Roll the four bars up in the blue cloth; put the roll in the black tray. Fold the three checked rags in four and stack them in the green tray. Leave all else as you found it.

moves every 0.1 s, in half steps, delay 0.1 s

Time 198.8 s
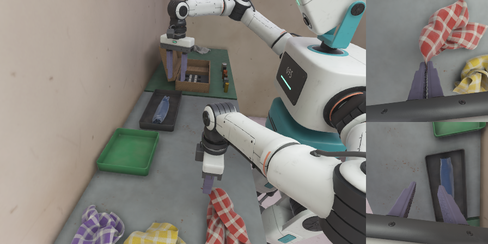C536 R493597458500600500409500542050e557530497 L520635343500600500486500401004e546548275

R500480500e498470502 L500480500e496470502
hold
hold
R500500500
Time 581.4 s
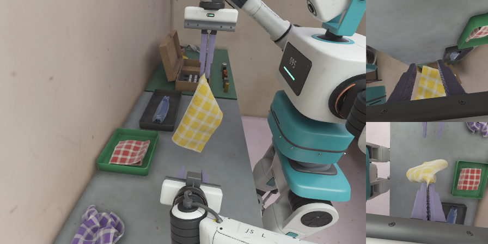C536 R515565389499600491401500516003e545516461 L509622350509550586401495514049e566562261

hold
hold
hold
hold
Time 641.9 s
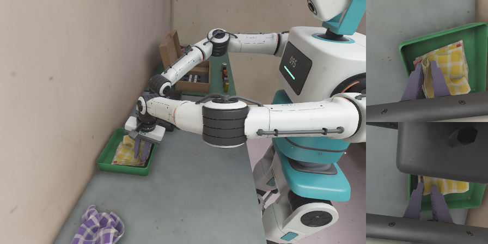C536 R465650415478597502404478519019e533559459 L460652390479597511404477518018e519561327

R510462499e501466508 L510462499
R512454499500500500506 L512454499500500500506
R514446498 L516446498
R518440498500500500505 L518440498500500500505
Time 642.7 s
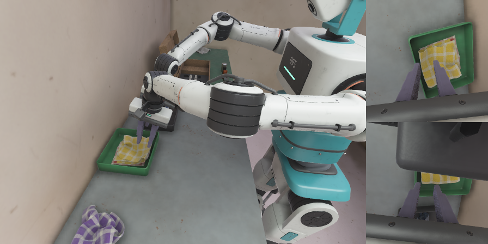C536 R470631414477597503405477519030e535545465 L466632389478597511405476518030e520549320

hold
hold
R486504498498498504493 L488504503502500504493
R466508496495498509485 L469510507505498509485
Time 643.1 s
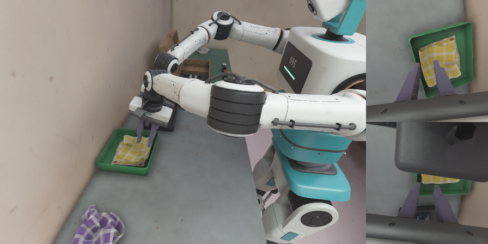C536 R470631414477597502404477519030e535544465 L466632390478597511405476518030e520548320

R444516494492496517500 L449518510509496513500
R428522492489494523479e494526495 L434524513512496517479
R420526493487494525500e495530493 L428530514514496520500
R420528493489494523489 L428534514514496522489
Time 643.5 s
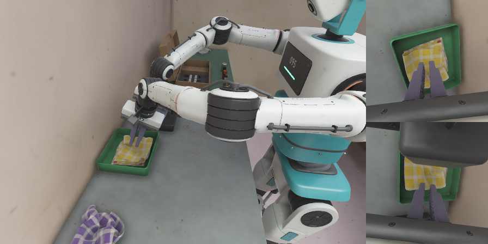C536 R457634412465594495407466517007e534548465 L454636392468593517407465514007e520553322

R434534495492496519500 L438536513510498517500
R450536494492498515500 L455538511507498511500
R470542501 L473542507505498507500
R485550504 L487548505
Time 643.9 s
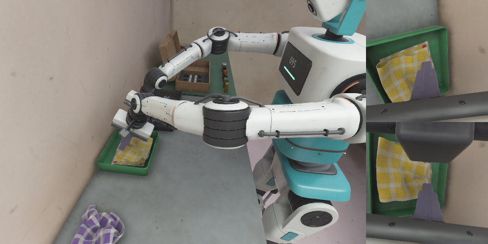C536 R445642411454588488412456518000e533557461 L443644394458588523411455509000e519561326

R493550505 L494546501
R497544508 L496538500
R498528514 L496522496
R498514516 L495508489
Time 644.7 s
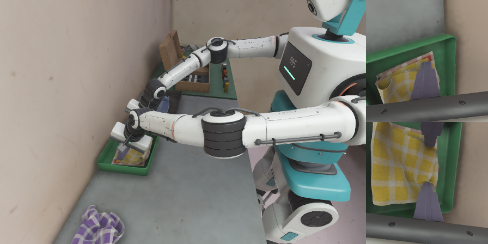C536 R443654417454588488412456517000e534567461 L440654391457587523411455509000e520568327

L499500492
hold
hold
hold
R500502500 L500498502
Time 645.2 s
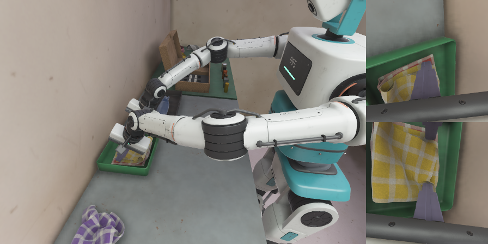C536 R443654418454588488412456518000e534567463 L440654390457587523411454509000e520568326

R500506500 L500496502
R500508500 L500494500
R500504500500500500511 L502490498500500500511
R508490501500500498500e499482506 L508478497500500498500
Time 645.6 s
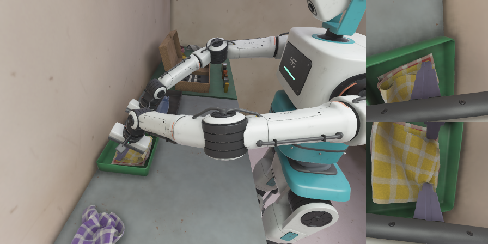C536 R443655418454588488412456518000e534567462 L440653390457587523411455509000e520568326

R518470500500500496523 L517466494498500496523
R528446499499498492500 L525448489499500494500
R538428498499498490534 L536436486499502490513e502450464
R542420501499500490500 L540430484499502488500
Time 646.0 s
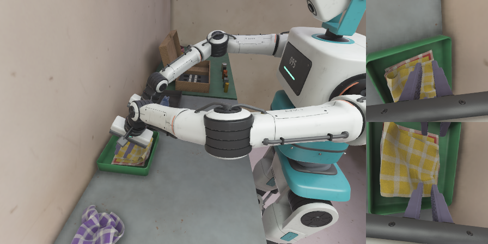C536 R447646418457589488410459517029e534561466 L444644388460589523410458509032e520562321

R542424501499500488511e509446529 L540434484497502488511
R532438500499498490500e508454519 L532448487499500490500
R522458498499498492500 L521466492499500494500
R512482499 L510484497
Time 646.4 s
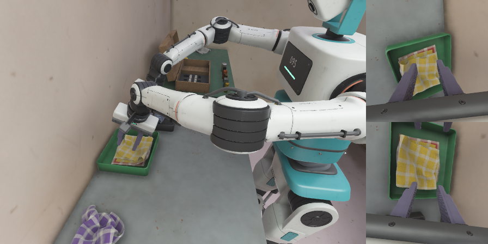C536 R455632418463592487408465517045e536550473 L452631385467592522407464510045e521552314

L504494500
R500500500 L500500500500500498500
hold
L500502500
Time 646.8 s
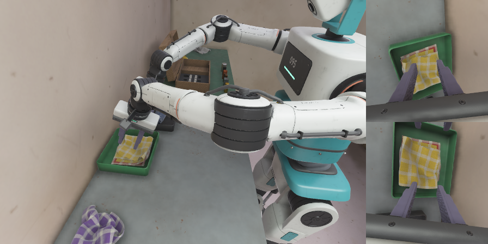C536 R456630418465593487407467517045e536548473 L452630385468592522407466510045e521551314

hold
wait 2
L500502500
hold
hold
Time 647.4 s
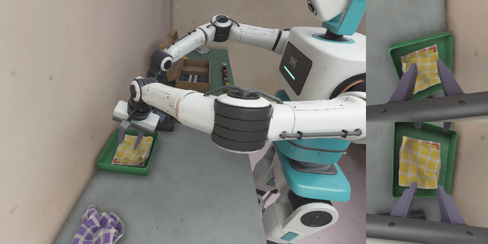C536 R456630418465593487407467517045e536548473 L453630385468592522407466510045e521551314

hold
R514496504496500498500 L500500496500502502500
R531490510492498495500 L501500492498504502503
R552482520489498491500 L500500486496508502500
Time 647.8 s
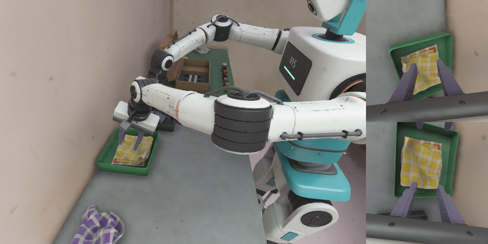C536 R458630418466593485407468517045e537548474 L453630384468592522407465511045e521551313

R568476524483496488500 L500502480494512503500
R580474527479496486500e543492583 L501504474492516503500
R585474528478494483500e549496582 L502502468489518505500
R580478525475494485500e550508576 L500502464489522505500
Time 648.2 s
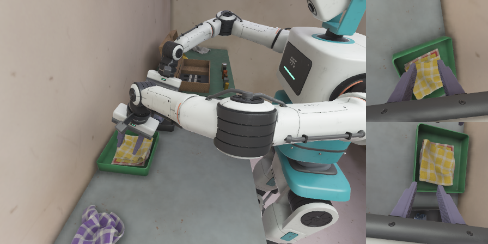C536 R473624424474593473404479518045e543546490 L453631379468593520409464522048e522551311

R570482522475494487500e553512570 L500504460487524505500
R560488521475494489500 L501506456485526504500
R550490518473494493500 L501504452485528506500
R547492515468494494500 L500504450483530506503
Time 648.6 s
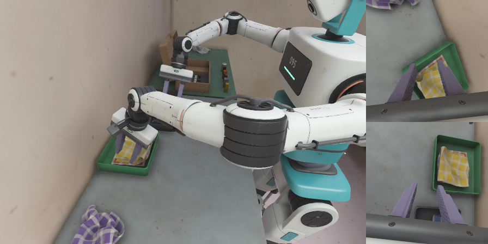C536 R488621428483587455402489517045e555548505 L453632370468593517417464542048e523551306

R545492515466494494503 L500506448483530506500
R542494517466494496500 L500506448483530506500
R541494515464494498500 L502504448483530504500
R537494512464496498500 L502504448483532504500
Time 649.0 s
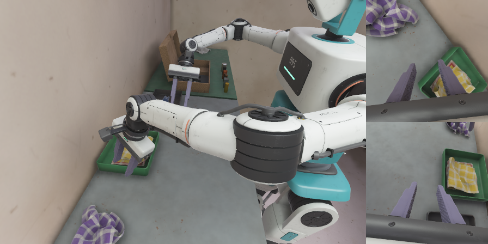C536 R497619432487574434401496514048e567557516 L453633359467593513431467564051e526550299

R533494512466496498500 L500506448483532504500
R527494511472496501500 L500506450483530504500
R523496511476496501500 L501506452483528504500
R515498508482498500500 L501504454484526502503
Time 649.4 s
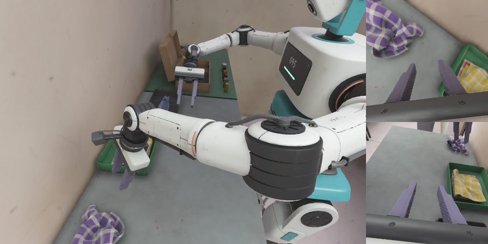C536 R504618434490556418401499512048e577565521 L453634348467594509449474582051e529550294

R510500503488498501503 L501504458486524502500
R504500500 L500504462488522503500
L500504466490520501504
L499502472490516501500
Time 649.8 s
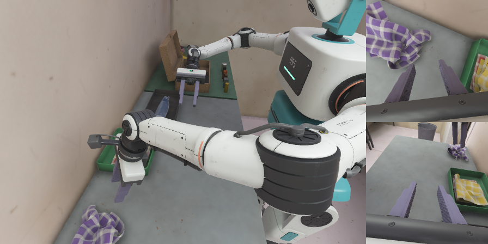C536 R506618435490550414401500511051e580567522 L453635339466594506466482592055e532550289

L500502478492514501500
L500502484494510501500e505494494
L501502490498506500500e502492498
Re498494500 L500500498e500498500
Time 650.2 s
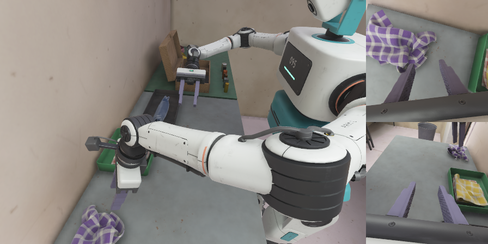C536 R506617435491550414401500511051e580567522 L453635334466594504475487596055e533550288

hold
hold
hold
L500500496500498500500
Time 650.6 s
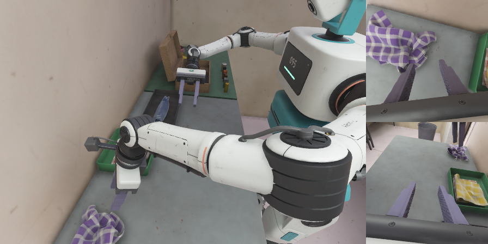C536 R506617435491550414401500511051e579567522 L453635334466594504475487596055e533550287

L499500492500494500500
L498500486502490500500
L496500479504488498497
L497502473504484498500
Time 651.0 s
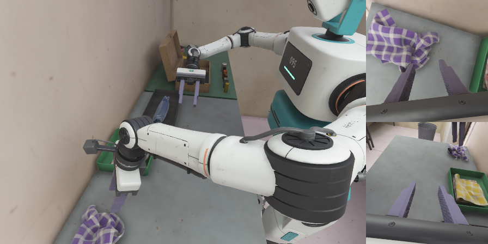C536 R506618435491550414401500511051e579567522 L453635332466594503470486594055e533550287

L495502469504478498500
L494502465506474499500
L494502461506474499497
L493502457506472499500
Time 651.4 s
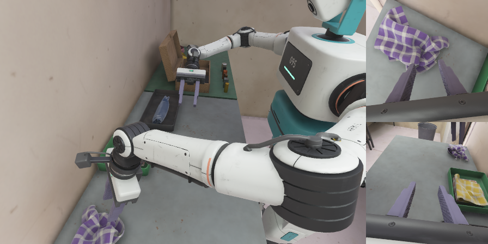C536 R506618435491550414401500511051e579567522 L452636325467594502455483587051e535551285

L493502457508468499500
L493504455508466499500
L493504453508466499500
L491504453508466499497
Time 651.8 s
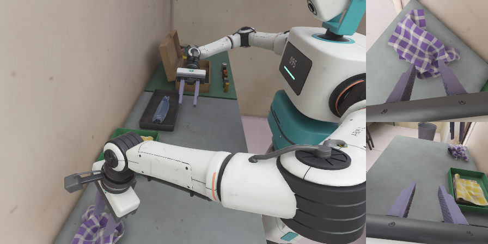C536 R506618435491550414401500511051e579567522 L451636315468595499435478573051e536552283

L491504453508466499500
L491506453508466499500
L491506455510466499500
L492506459510466499500
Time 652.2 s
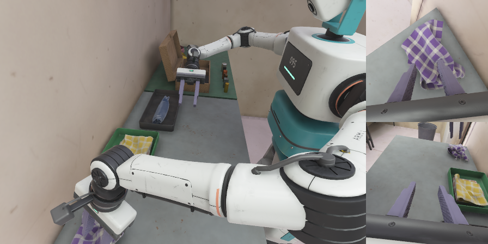C536 R506618435491550414401500511051e579567522 L449637305469595498419475552048e537553281

L492506463508468501500e500500500
L491504469506470501497e498496504
L493506473508472499497
L493512473508472499500
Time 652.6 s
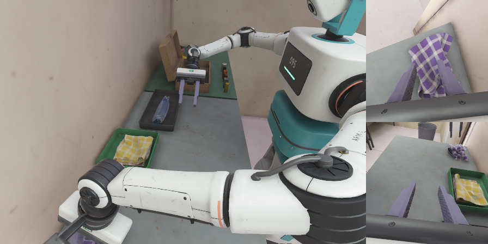C536 R506618435491550414401500511051e579567522 L447638298470595497410472532048e537554281

L491520475508470499500
L488526479508470499500
L488532479508470499500
L486534480508472501500
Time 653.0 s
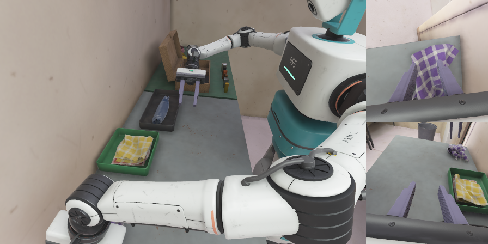C536 R506618435490550414401500511051e579567522 L445643292472596496404472507045e536557283

L488532483508474501500
L491526487506480501500
L495516491504486500500
L496508496
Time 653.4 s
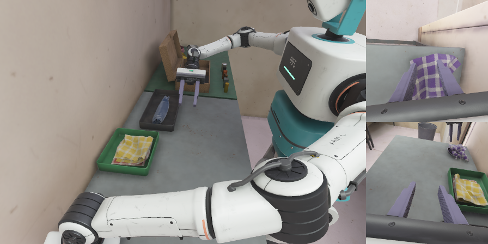C536 R506618435491550414401500511051e579567522 L443650289472596497405472488045e533561287

hold
hold
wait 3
L500498500
hold
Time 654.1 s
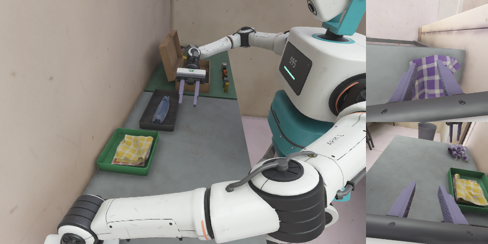C536 R506618435491550414401500511051e579567522 L442650288472596497405472487045e533562288

hold
hold
L500508500
L500516500
L500526500
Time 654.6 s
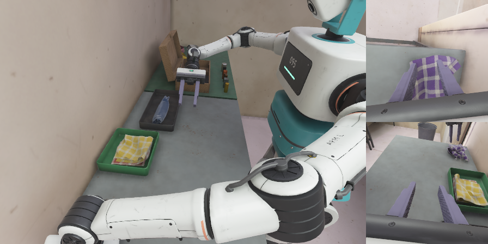C536 R506618435491550414401500511051e579567522 L442650288472596497405472487045e533562288

L498528500
L500526500
L500520502
hold
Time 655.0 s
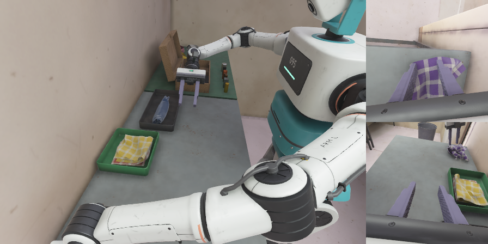C536 R506618435491550414401500511051e579567522 L443657288472596497405472487045e532566290

L498504500
hold
hold
hold
L508502501
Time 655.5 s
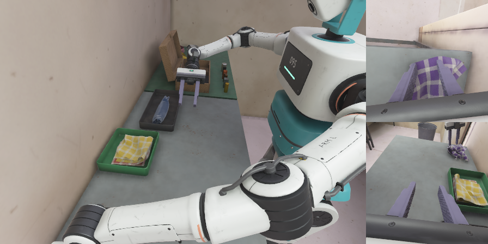C536 R506617435490550414401500511051e579567522 L442657288472596497405472487045e531567290

L518502502
L532504504
L544504505
L554504506
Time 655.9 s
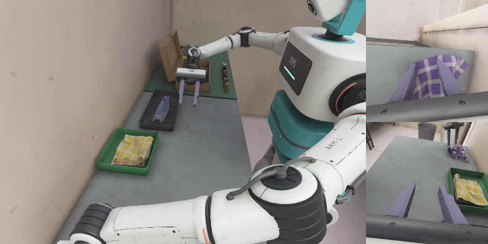C536 R506618435491550414401500511051e579567522 L446657289472596497405472487044e534564286

L556504506500500498500
L556504506
L550504506
L540504504
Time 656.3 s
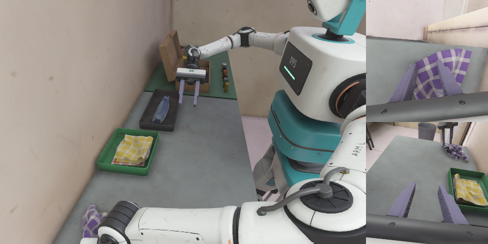C536 R506618435491550414401500511051e579567522 L457657290472596497405472487044e542560277

L528504503
R500500500 L514504502
hold
hold
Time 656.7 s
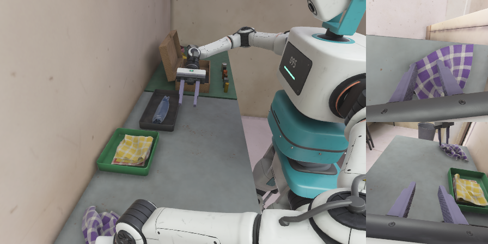C536 R506618435491550414401500511051e579567522 L463657291472596497405472487044e546559273

hold
L502500498
L502498498
L500500498500496496500
L500502498503490490500
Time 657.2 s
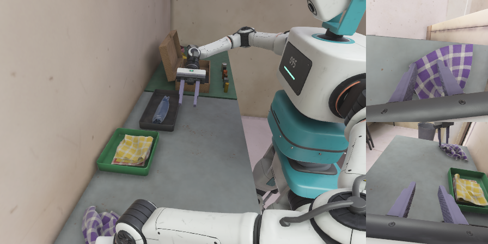C536 R506618435491550414401500511051e580567522 L463657291473596497405473487045e546559273

L500502498506484483500
L500502496506480479500
L500504496507476477500
L502506498505476476500
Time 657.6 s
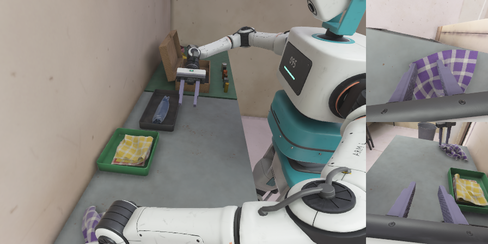C536 R506617435491550414401500511051e580567522 L463657290487599498405487473045e541560277

L500506500504482480500
L500508498502488486500
L500508498
L500508500500498498500
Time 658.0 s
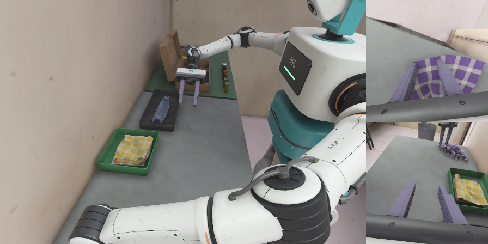C536 R506618435490550414401500511051e580567522 L463659290500600500408500461045e534564286

L500506500
hold
hold
L500506500500500498500
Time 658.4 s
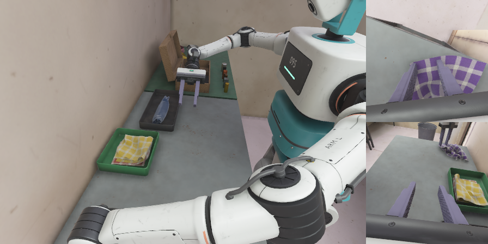C536 R506617435490550414401500511051e580567522 L463659290500600500408501461045e533565287

L500506500500500496492
hold
hold
hold
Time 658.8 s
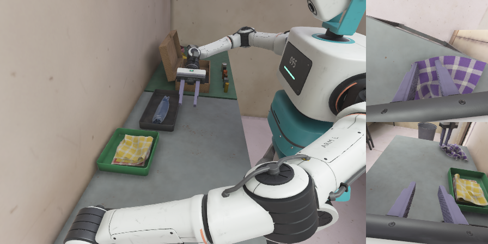C536 R506618435491550414401500511051e580567522 L463659290502600501408502461037e532566289

hold
L500504498500500500494
hold
hold
hold
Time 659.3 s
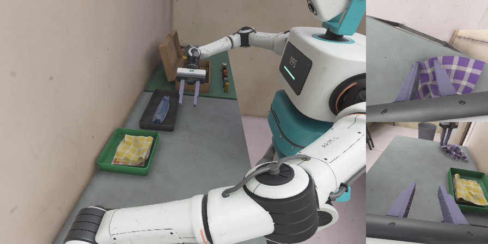C536 R506617435491550414401500511051e580567522 L463659290502600501408502461031e532566289

L500506500500502500492
hold
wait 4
L502504498500500500493
hold
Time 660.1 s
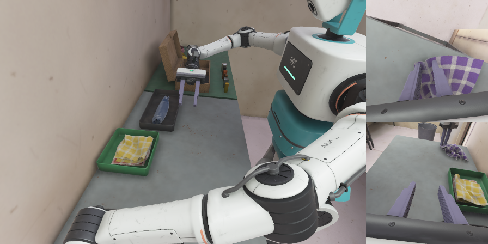C536 R506617435491550414401500511051e580567522 L463659290502600501408502462023e532566289

hold
hold
hold
hold
L502504500498500500493
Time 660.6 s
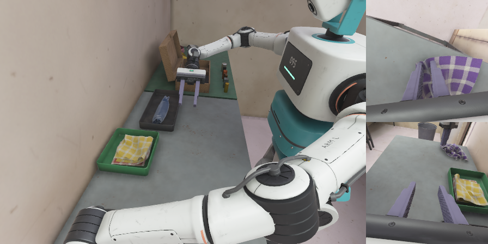C536 R506617435491550414401500511051e580567522 L463659290502600502408503462017e532566289

hold
L500502498500500500495
L500502498500500500495
hold
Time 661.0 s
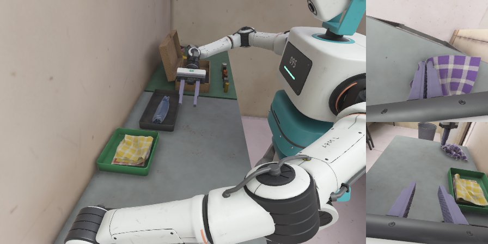C536 R506617435491550414401500511051e580567522 L464659290502600501408503461003e532566289

L500500500
hold
hold
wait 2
L502488502500502500500
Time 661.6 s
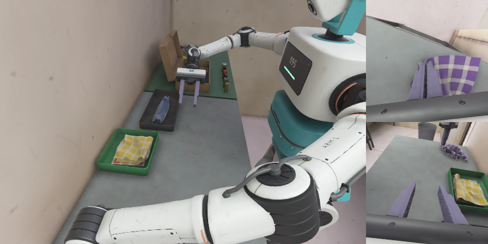C536 R506617435491550414401500511051e580567522 L464659290502600501408502461003e532566289

L503472506500504502500
L503448512499508506500e519458470
L506430519499512506500e522448466
L508414521499514506500e526448469
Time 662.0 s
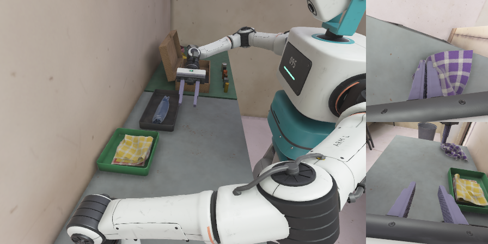C536 R506618435491550414401500511051e580567522 L464651292499600500406500466003e535561285

L508408523501516506500e527452471
L507408525501516506500
L509408527499516506500
L511410529499516506500
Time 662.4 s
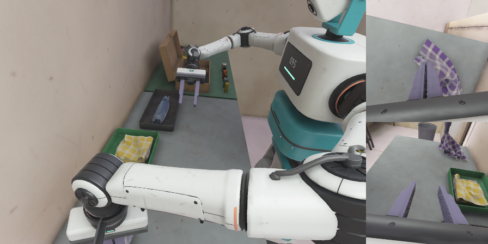C536 R506617435491550414401500511051e580567522 L466632298494600501403494477003e540550278

L511412527500518504500
L513410528500520504500
L515406530500520504500
L519404532498520504500
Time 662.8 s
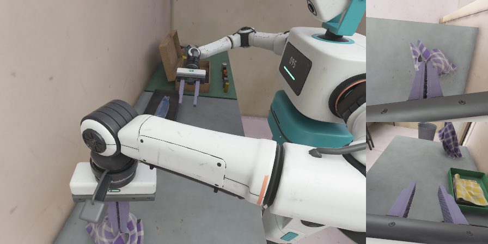C536 R506618435491550414401500511051e580567522 L469612304490599501401490491003e545543275

L520404534498522504500
L522408537498522504500e509462505
L522414539498522502500
L524422541498522502500
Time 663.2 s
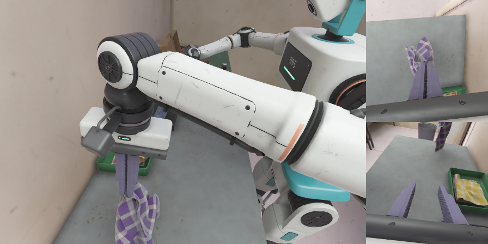C536 R506618435491550414401500511051e580567522 L473591311486599501401486507003e548536275

L525430545498524500500
L527438549498524500500
L530444558500524500500
L533446566502526500500
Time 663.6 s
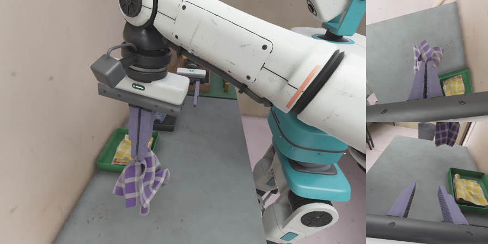C536 R506618435491550414401500511051e580567522 L479576321486599502404486524003e547530278

L536448570502526500500
L536456574504526500500
L538462579504526498500e493474523
L534472578504526498500e493474525
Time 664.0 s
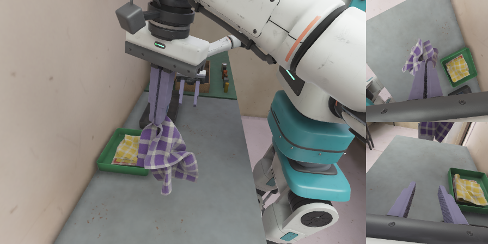C536 R506617435491550414401500511051e580567522 L486566337486599506411485543003e546525282

L532482576504526500500
L528494576504524502500
L525500579504524502500
L525506585502526502500
